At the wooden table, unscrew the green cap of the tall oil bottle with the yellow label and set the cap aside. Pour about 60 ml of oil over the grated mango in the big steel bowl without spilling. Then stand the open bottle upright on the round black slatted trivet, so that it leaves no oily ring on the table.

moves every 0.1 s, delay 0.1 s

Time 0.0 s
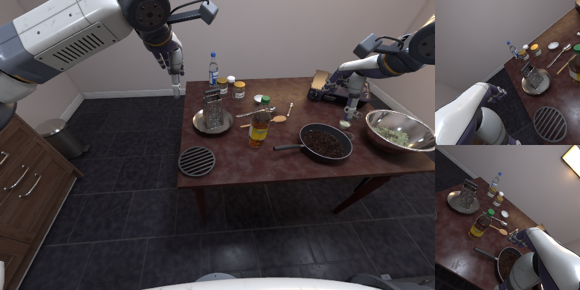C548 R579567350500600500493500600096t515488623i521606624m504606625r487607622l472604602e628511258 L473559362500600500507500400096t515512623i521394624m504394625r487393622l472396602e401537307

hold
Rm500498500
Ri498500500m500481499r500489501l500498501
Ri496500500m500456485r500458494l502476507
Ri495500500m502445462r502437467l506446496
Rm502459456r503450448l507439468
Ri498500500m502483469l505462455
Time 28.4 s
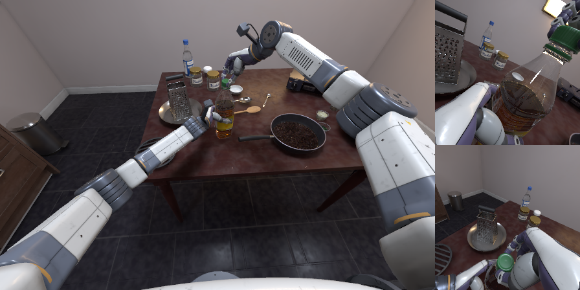C548 R508582407459588478453501588018t516524624i516569625m506545562r490542556l478542551e574555325 L509624407581546536540500408069t515495625i521412626m504411626r487410622l472411609e429601302

R499497501500485500500
R499495500
Lt501447486l501502501
hold
hold
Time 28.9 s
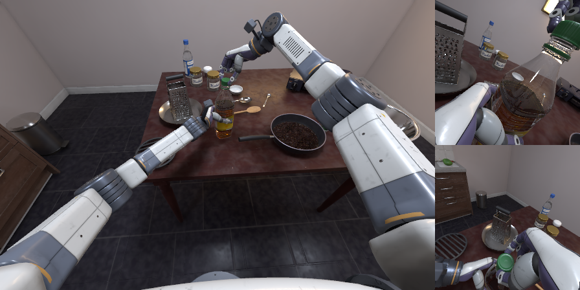C548 R508581407463588470438501578018t516524624i516569625m506545562r490543556l478542551e566552326 L509624406581546536540500408069t516495625i521412626m504410626r488409622l472411609e428601302

Li500518500l501504501
hold
hold
R501495500
R503490500500501500500
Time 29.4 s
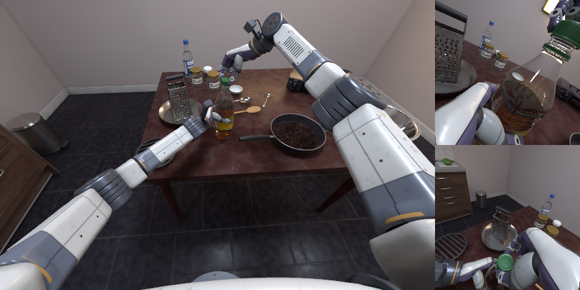C548 R508581407463588470438501579018t516524624i516569625m506545562r490543556l478542551e566552326 L509624406581546536540500408069t516495625i521412626m504411626r488410622l472412610e428601302

R511484502501504500500
R523483505500509500500
R542491510500517501500e540500492
R555505512500523501500e552506487
R551528510500523500500 Lt499447485
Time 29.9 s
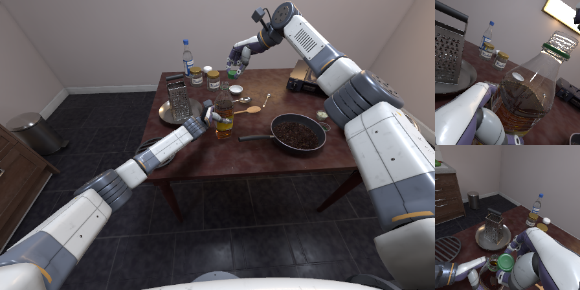C548 R520575410459588477452500588018t515524624i516569625m506545562r490543556l478542551e581551323 L509624406582545536540500408069t516495625i521412626m504411626r488410622l472412610e429601301

R534546507500520500500
R517561504500517500500
R508567502501515500500
R504568500501513500500
R504569500500512500500e506526491
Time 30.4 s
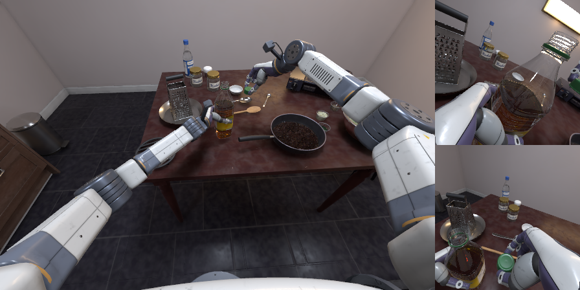C548 R532601413454588492482500598018t515524624i516569625m506545562r490543556l478542551e593566317 L509624406582546536540500408069t516495625i520412626m504411626r488410622l472412610e428601301

R503570500500509501500
R501568500500505500500
R500567500500502500500
R500562500
R500550500
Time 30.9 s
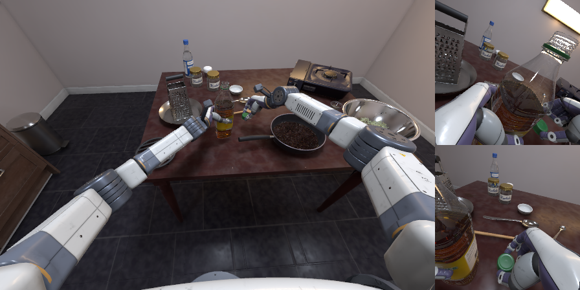C548 R533634413453588496493500600018t515524624i516569625m506545562r490543556l478542551e588581315 L508624406582546536540500408069t516495625i521412626m504411626r488410622l472412610e428601301

R500534500
R500518500
R500510500
hold
hold
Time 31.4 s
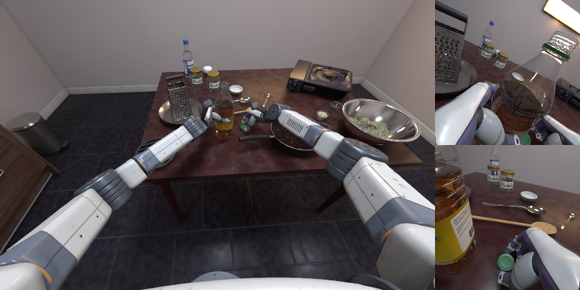C548 R533647413453588497493500600018t515524624i516569625m506545562r490543556l478542551e583586314 L508624406582546536540500408069t515495625i521412626m504411626r488410622l472412610e428601301

hold
Rt503518495
hold
R501500500
hold
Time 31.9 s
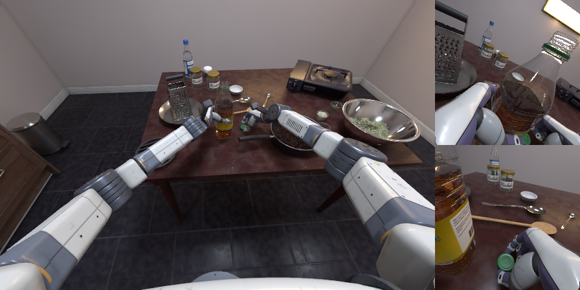C548 R533647413453588497493500600018t516524624i516569625m506545562r490543556l478542551e583586314 L509624406582546536540500408069t515495625i521412626m504411626r488410622l472412610e428601301

hold
hold
Rt500509498i500491498
Rt500499500i500499500
Rt500498500i500502500
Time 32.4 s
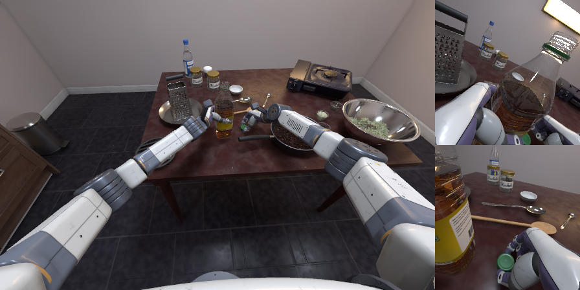C548 R533647413453588497493500600019t516524624i516569625m506545562r490543556l478542551e583586314 L509624406582546536540500408069t515495625i521412626m504411626r488410622l472412610e428601301

Rt500496500i500504500
Rt500492500i500509500m500499503r500499502l500499501
Ri500509500m500499506r501496503l500499503
Rt499495500i499505500m500500507r500499505
Rm500500506r500499503l501499505
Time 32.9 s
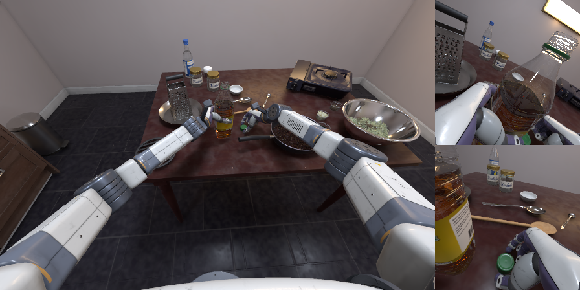C548 R533647413453588497493500600030t516516624i516578625m506544565r490541557l478541552e583586314 L509624406582546536540500408069t515495625i521412626m504411626r488410622l472412610e428601301

R500494500m500500505r500501505
R500484500m500499504l500500503e509489501
R501466501r500501503l500500502e516479502
R500447500m500500502r500500502
R502434498501500499500 L501499500
